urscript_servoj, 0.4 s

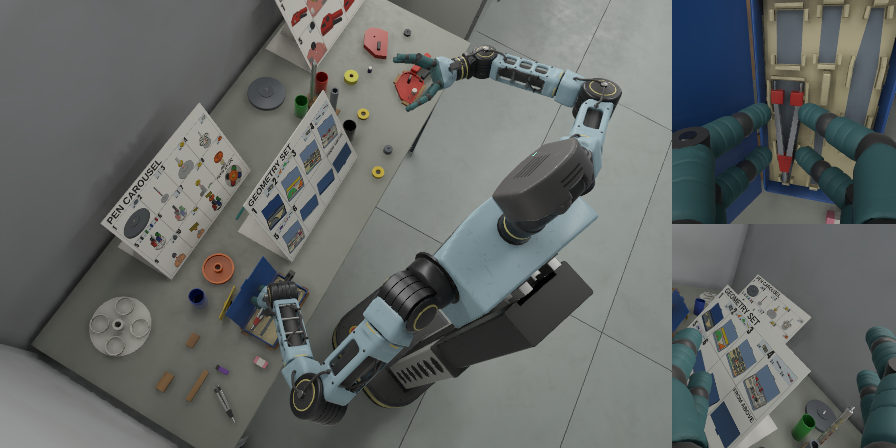R joints 48 71 -66 94 -6 48 139, 521 -198 393, 35 93 -8, 86 -29 41, 112, tips 19 -66 131, 19 66 131, -19 66 131, -19 -66 131. L joints -26 60 -14 107 36 -55 52, 322 401 53, 19 8 -98, -91 -36 -21, 18, tips 19 17 131, 19 -17 131, -19 -17 131, -19 17 131. Torso joints 938. Base. Camera 50 549 1560, 22 -28 -93, -62 -78 9
servoj([0.8293, 1.2438, -1.1478, 1.6430, -0.1109, 0.8355, 2.4269]) # right
rq_move(0) # right
set_thumb([0.019, -0.066, 0.131]) # right
set_index([0.019, 0.066, 0.131]) # right
set_middle([-0.019, 0.066, 0.131]) # right
set_ring([-0.019, -0.066, 0.131]) # right
servoj([-0.4569, 1.0521, -0.2455, 1.8621, 0.6299, -0.9525, 0.9040]) # left
rq_move(214) # left
set_thumb([0.019, 0.017, 0.131]) # left
set_index([0.019, -0.017, 0.131]) # left
set_middle([-0.019, -0.017, 0.131]) # left
set_ring([-0.019, 0.017, 0.131]) # left
set_torso([0.938])
set_base([0.000, 0.000, 0.0000])

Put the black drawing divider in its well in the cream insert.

servoj([0.8299, 1.2433, -1.1481, 1.6427, -0.1117, 0.8351, 2.4279]) # right
servoj([-0.5769, 1.1513, -0.1398, 1.9878, 0.6734, -0.9773, 0.9726]) # left
rq_move(212) # left
set_thumb([0.019, 0.018, 0.132]) # left
set_ring([-0.019, 0.018, 0.131]) # left
set_base([0.000, 0.000, 0.0004])
